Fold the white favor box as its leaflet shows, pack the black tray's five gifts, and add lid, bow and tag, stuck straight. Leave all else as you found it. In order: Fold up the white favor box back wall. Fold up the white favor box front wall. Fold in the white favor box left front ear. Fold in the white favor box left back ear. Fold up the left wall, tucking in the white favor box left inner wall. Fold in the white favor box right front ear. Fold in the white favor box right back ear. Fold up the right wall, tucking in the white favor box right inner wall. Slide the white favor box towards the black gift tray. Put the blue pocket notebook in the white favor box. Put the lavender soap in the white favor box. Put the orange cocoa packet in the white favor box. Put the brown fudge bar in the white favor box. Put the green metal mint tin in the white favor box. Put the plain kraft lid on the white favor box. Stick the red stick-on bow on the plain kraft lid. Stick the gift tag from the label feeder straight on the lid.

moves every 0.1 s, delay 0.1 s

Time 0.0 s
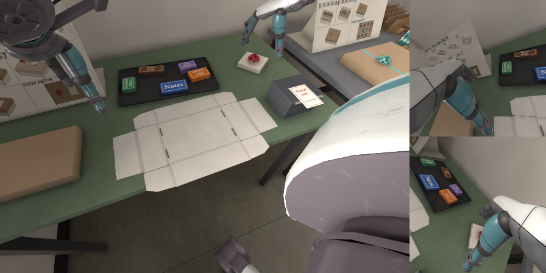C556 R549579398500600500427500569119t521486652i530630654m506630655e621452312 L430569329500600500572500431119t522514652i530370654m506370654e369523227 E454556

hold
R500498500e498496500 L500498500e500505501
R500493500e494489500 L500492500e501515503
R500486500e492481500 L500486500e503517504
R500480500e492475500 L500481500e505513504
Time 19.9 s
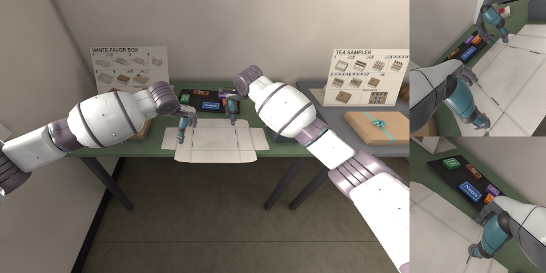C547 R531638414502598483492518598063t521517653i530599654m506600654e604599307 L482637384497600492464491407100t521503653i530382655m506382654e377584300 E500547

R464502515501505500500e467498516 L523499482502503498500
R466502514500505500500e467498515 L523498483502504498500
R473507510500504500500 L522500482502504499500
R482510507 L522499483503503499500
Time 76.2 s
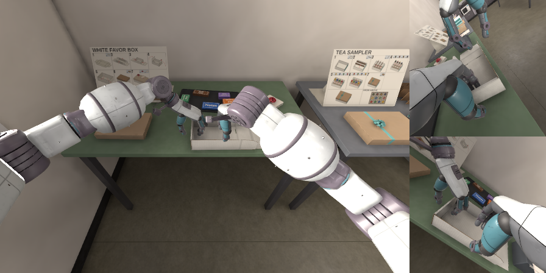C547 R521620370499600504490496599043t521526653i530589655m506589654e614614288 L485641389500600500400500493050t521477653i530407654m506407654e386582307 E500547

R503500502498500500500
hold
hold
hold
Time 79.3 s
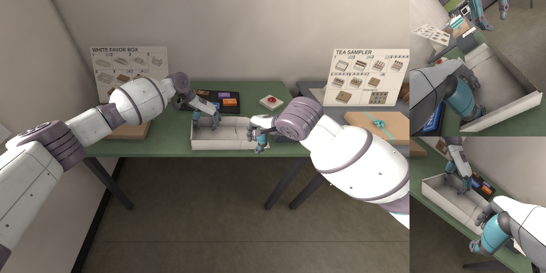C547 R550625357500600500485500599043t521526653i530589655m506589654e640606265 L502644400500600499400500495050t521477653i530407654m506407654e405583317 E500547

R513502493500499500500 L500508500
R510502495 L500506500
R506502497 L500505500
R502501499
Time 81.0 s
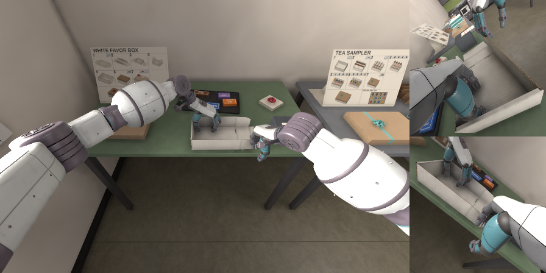C547 R555638360500600500484500599043t521526653i530589655m506589654e643608259 L502647401500600500400500495050t521478653i530408654m506407654e405584318 E500547

R485503532e480507526 Lt502497500
R476501526 Li500497501
R470500519t500502500i500498500m500499500
R470500510t500505500i500495500m500495500
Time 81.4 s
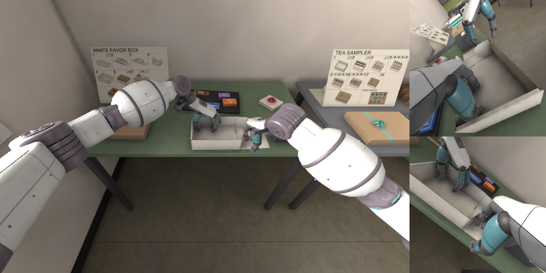C547 R549639373500600499484501599042t521526653i530589655m506589654e634611269 L502647401500600500400500495050t521478653i530407654m506407654e406584318 E500547

R474501503i500495500
R483501500t500504500i500495500m500495500
R491501499t500504500i500495500m500495500 Lt502497500
R495502499t500504500i500501500m500495500
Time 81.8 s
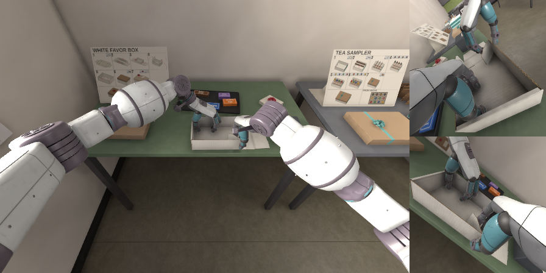C547 R538639374500600500484500599032t522531653i529583655m506584654e626615275 L502647401500600500400500495050t521477653i530407655m506407654e406584317 E500547

R495502499t500504500m500495500
R494501499t500504500m500495500
R494501499t500504500m500495500
R495502500t500504500m500495500 Li499497500
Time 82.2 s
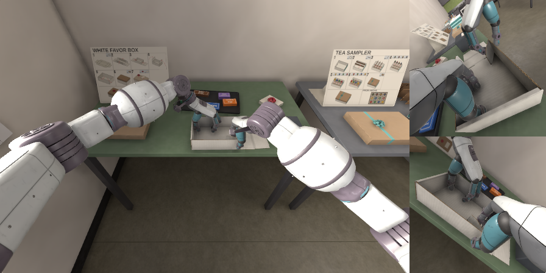C547 R536639373500600500484500599025t522536653i529584655m506578654e625616276 L502647401500600500400500495050t521477653i530407655m506407654e406584317 E500547

R495502500t499504500m500495500
R495501499t499504500m500496500
R495501499t500504500m500497500
R495502499t500504500
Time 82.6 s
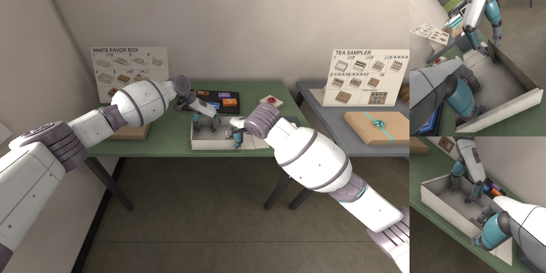C547 R534639372500600500484500599017t521541653i529585655m506572654e623617276 L502647401500600500400500495050t521477653i530407654m506407654e406584318 E500547

R494502499t500500499i500499500m500499500
R494501500t501507498i500494499m500497499 Li500497501
R495501500t502518493i500486496m501493496
R497502500t503528488i500480493m501489494 Lt503496500
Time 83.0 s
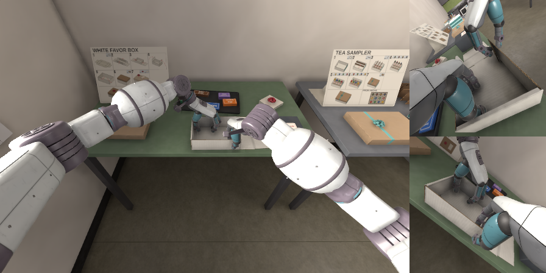C547 R531639371500600500484500599012t522544652i529583654m506571655e622618277 L502647401500600500400500495050t521477653i530407654m506407654e406584318 E500547

R498502500t503525488i500484494m501489494
Rt503523490i500485495m500488495
R498501501
hold
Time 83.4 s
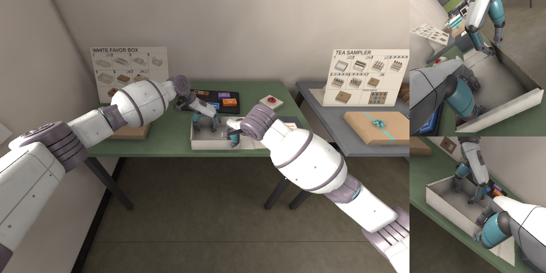C547 R530639371500600500484500599001t522552650i529576653m505570654e621618277 L502647401500600500400500495050t521477653i530407655m506407654e405584317 E500547

Rt503523489
Rt502518492i500489496m501492496
R499501501499500501500t501506498i500496499m501497499
R499501501499500502500t500499500i500501500m500501500 Li499496501
R500500501
R500498502500499499500t500499500
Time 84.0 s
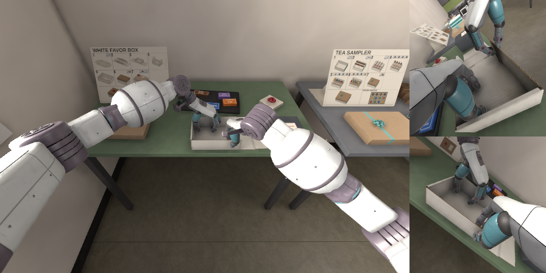C547 R530639371499600500485500599003t522550651i529577653m505571655e621618277 L502647401500600500400500495050t521477653i530407655m506407654e405584317 E500547

R501489503i500500499m500500499e502492507
R503479504t500497500i500502500m500502500
R506476511t500489501i500509501m500509500
R508479520t500482501i500513501m500514500
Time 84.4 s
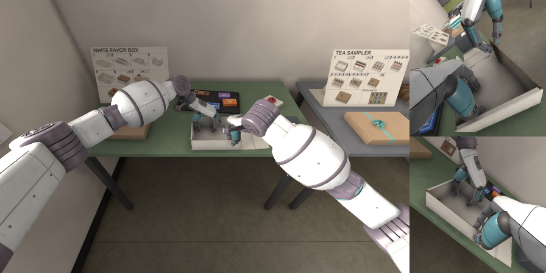C547 R531634372500600500484500599008t522548651i529579653m505572654e622616279 L502647401501600499400501495049t521477653i530407655m506407654e406584317 E500547

R511486534t499479501i500514501m501515500
R514494544t499488501
R517499549
R518501551i500500501e492488519
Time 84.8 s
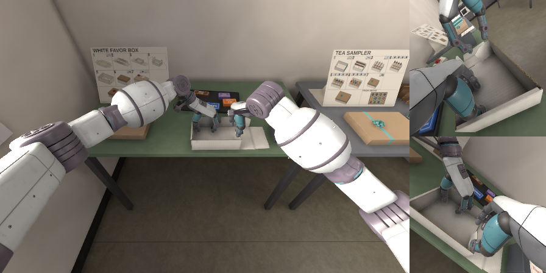C547 R535627384500600500484500599044t521527652i529594654m506588654e620611286 L502647401501600500400501495049t521477653i530407655m506407654e406584318 E500547

R517501552e491487520 Li499496500
R517501552i500498500
R517502552i500497499 Lt503497501
R517503550i500497500
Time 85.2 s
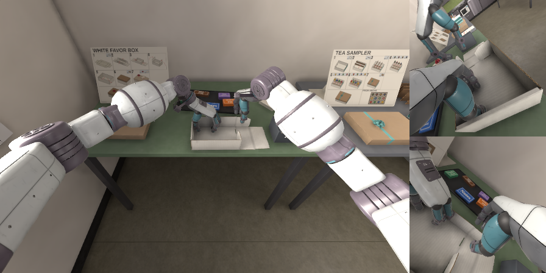C547 R543627406500600499484501599045t521526653i529594655m506590654e615606295 L502647401500600500400500495050t521477653i530407655m506407654e406584318 E500547

R515510541i500497500
R511519529
R507528511i500498500 Lt502498500i500498501
R504531495
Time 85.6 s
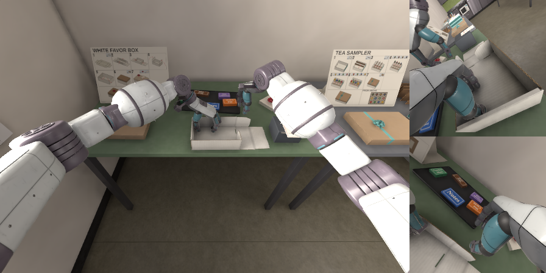C547 R549630423500600499484501599043t521526653i529591655m506590654e609602302 L502647401499600500400499495049t522476654i529406654m506407654e406584318 E500547

R503525480
R500513472e518510479 Lt502498499
R493506470
R485504472 Lt502498499
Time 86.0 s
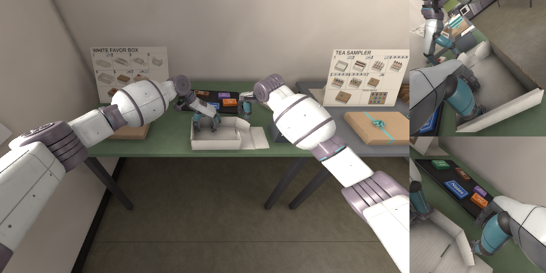C547 R549639416500600500484500599042t521527653i529589655m506590654e613607295 L502647401500600500400500495050t522477654i530407655m506407654e406584318 E500547

R476503478t501500501 Li500497500
R470502486i501498500m500498500
R471502494t500504500i501495500m500495500
R477502500t500506500i500495500
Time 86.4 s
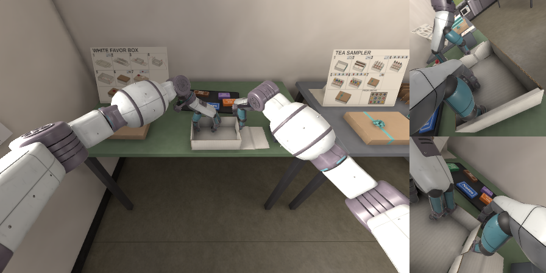C547 R540639406500600501484499599042t521527654i530589655m506589654e613611292 L502647401500600500400500495050t522477653i530407654m506407654e406584317 E500547

R485502503t500506500i500499500m500495500
R493502503t501505499i500495499m500498499 Lt501497500
R497501503t502516496i500486497m500495498
R498501503t503527491i500479494m500491497
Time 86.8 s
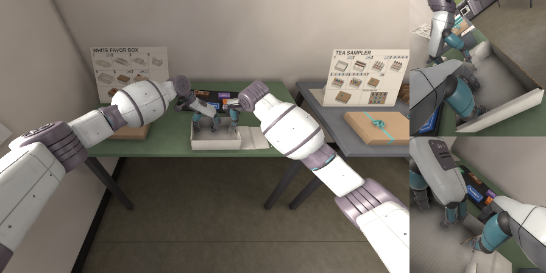C547 R533639406500600500484500599033t521533653i530587655m506584654e609612294 L502647401500600500400500495050t522477653i530407654m506407654e406584317 E500547

R497501503t503527490i500478493m501490496
R496501502t501518493i499477492m501491497
R495500502t500509498i499480493m500494499 Lt501497501i499497501
R495500503t500510497i500479493m500494499 Lm499500500
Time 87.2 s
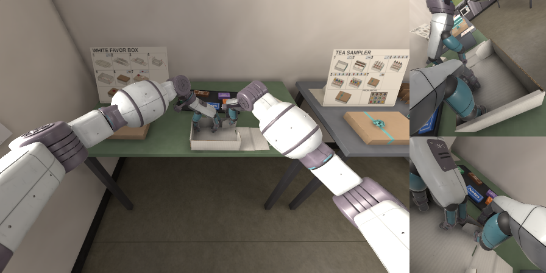C547 R533640406500600500484500599001t523554647i530577653m506575651e608612294 L502647400500600499400500495050t522477653i531407654m506407654e405584317 E500547

R495500503t501512496i501478492m500494499
R494501502t502515494i500478492m500493498 Lt501497500
R493501502t502517494
R492502503t503518493i500479492m500494498
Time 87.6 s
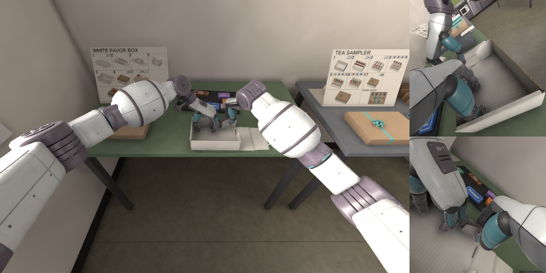C547 R532639407500600500485500599001t521552649i530574653m506571651e607612295 L502647401500600499400500495050t521477654i530407655m505407654e405584318 E500547

R492502503t503519493i501478492m501493498 Lm501500500
R493502502
R494502502t503520492i499478491m500492497 Lt500496499
R494503501
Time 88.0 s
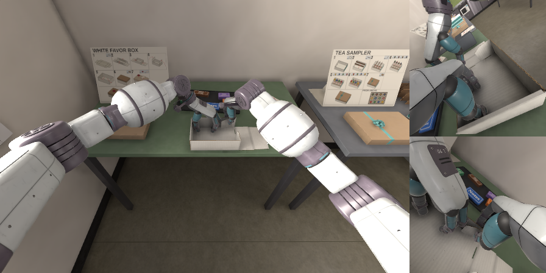C547 R531639408500600500485500599000t521551650i530572654m506570652e606612296 L502647401500600499400500495050t523478654i530408655m506407654e405584318 E500547

Li499495501
Lt499495499
R495503501 Li499494500
hold
Rt503515494i501484494m501495497 Lt499495500i500493501
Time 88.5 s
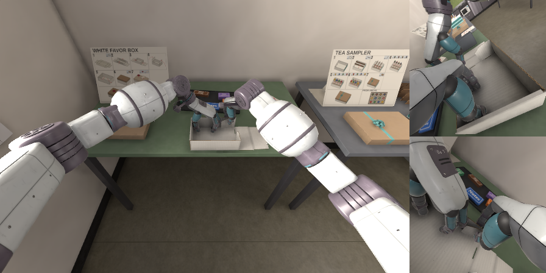C547 R530639408500600500485500599000t520550650i529572654m505570652e605612296 L502647401500600499400500495050t522478653i529408654m506407654e405584317 E500547

R495503500499499501500t501505498i500495498m500498499 Lm499500500
R495502500499499502500t500499500i499500500m500501500 Lt499495500
R495502499499498501500i499500500
R497499498500498499500t501500500i500500499m500501500
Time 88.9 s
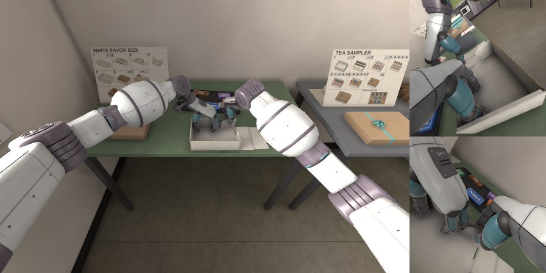C547 R530639408499600500484500599004t519549650i528574654m505571653e605612296 L502647401500600499400500495049t522477653i530407655m505407654e405584317 E500547

R499491498t501499500i500500499
R502482498500499500500m500500499e507491504 L500511501i500499500m500501500
R507473496501498501500t500497500i500499499m500501499 L500505501t499495500i500504500m500505500
R512470493503496501500t500497500 L501497500i500505500
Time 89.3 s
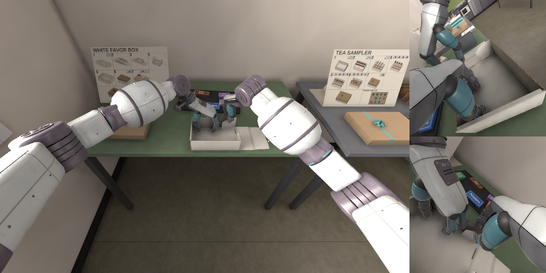C547 R530633406500600501482499598009t520547650i528578654m505575653e607610297 L502647400500600499400500495049t522476653i530407655m505407654e405584317 E500547

R521472487506494502500t500498500m500500499 L500483501m500505500
R528476481509493503500t500496501i501500500m500502500 L500469500t500495500i500504500m500501500
R533480476510492504500t501495502i501501501m501503502 L500463496501496500500t501482496i500511497m501506498
R534484474510491504500t501494502i501502501 L500466492500491500500t503470491i500520495m501510497e482484498
